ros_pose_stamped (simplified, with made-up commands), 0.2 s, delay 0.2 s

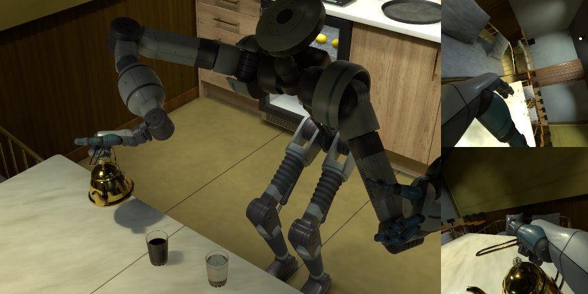R 818 -279 976, 77 1 -64, 21 -95 22, 0, tips 84 118 99, 32 58 73, 7 55 67. L 623 599 1135, 72 -69 11, -67 -64 38, 119, tips 21 13 152, 30 -130 154, 6 -130 154. Camera 1731 1066 2050, -63 -56 -54, -65 76 -2
right_pose: {position: {x: 0.8179, y: -0.2795, z: 0.9759}, orientation: {x: 0.895, y: 0.142, z: 0.418, w: 0.058}}
right_gripper: {position: 0.0000}
right_thumb: {thumb_x: 0.0843, thumb_y: 0.1175, thumb_z: 0.0986}
right_index: {index_x: 0.0324, index_y: 0.0580, index_z: 0.0726}
right_middle: {middle_x: 0.0069, middle_y: 0.0551, middle_z: 0.0670}
left_pose: {position: {x: 0.6232, y: 0.5986, z: 1.1349}, orientation: {x: 0.655, y: -0.123, z: 0.625, w: 0.405}}
left_gripper: {position: 0.1190}
left_thumb: {thumb_x: 0.0214, thumb_y: 0.0135, thumb_z: 0.1519}
left_index: {index_x: 0.0299, index_y: -0.1296, index_z: 0.1536}
left_middle: {middle_x: 0.0058, middle_y: -0.1301, middle_z: 0.1545}

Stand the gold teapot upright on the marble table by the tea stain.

right_pose: {position: {x: 0.8447, y: -0.3515, z: 0.9669}, orientation: {x: 0.890, y: 0.109, z: 0.436, w: 0.074}}
right_thumb: {thumb_x: 0.0836, thumb_y: 0.1178, thumb_z: 0.0988}
right_index: {index_x: 0.0329, index_y: 0.0594, index_z: 0.0705}
right_middle: {middle_x: 0.0069, middle_y: 0.0575, middle_z: 0.0666}
left_pose: {position: {x: 0.6229, y: 0.5984, z: 1.1352}, orientation: {x: 0.655, y: -0.123, z: 0.625, w: 0.405}}
